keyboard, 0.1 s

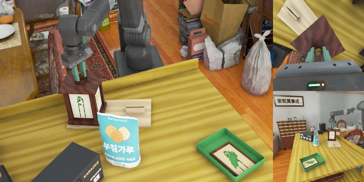R -288 817 1208, 0 100 0, -65 0 -76, 26. Camera 1906, -5 60 80, 100 8 0

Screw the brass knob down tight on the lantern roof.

> e6 x6
